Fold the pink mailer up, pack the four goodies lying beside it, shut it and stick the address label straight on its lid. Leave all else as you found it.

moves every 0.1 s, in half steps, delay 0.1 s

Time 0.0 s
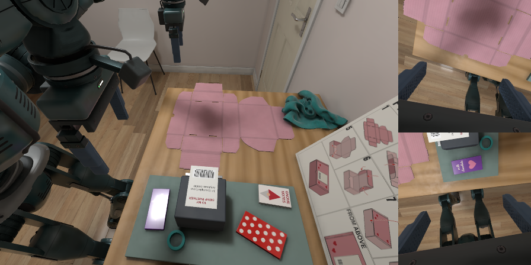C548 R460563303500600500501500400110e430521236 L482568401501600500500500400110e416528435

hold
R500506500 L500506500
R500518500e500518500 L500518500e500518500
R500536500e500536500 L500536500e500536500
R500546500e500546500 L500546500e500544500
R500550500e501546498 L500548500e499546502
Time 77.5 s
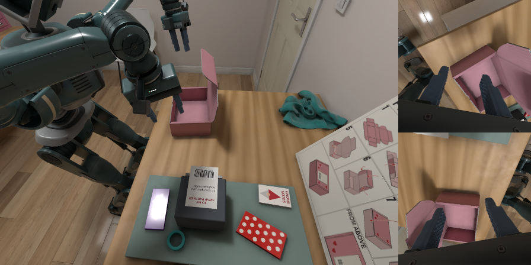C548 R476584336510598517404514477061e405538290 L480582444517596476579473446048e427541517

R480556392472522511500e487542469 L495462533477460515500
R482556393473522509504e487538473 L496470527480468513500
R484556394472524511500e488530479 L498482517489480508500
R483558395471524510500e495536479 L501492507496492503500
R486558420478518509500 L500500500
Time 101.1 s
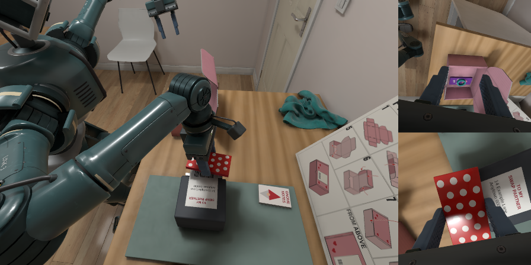C548 R499604324518598496481500402059e445558267 L469575453524593472597475500048e394543505

R432504596501478503500e525474530
R444504604501482503500
R460506612502486501500
R478508616502490501500
R494508615e557468597
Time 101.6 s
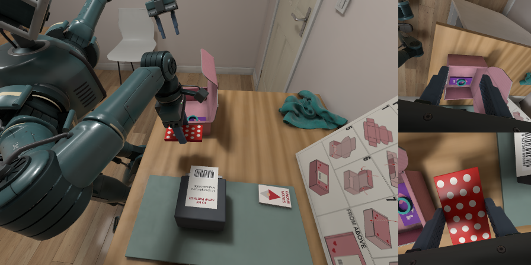C548 R484605352518598499499500400059e457551282 L469575453524593472597475500048e394543505

R504510618500498500500e552472606
R506508617e546484610
R509508616502498501500e537492610
R510508614503496499500e527496607
R507508611e519500606
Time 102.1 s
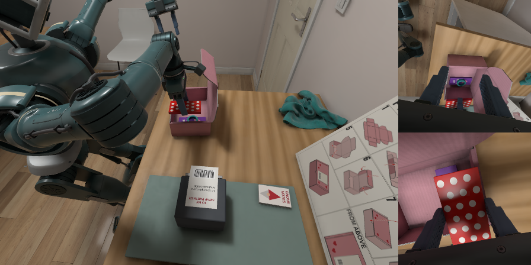C548 R485607384517599499501499400059e468546313 L469575453524593472597475500048e394543505

R506508604
R506506577502498501500
R506504546
R504500520
R502498505501500498500
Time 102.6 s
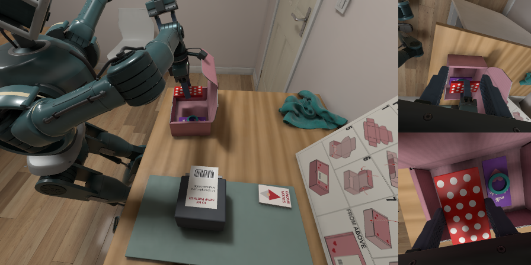C548 R486609405517599500503500400059e470548330 L469575453524593472597475500048e394543505

hold
R500500500
R502504501
R508524506
R514548512
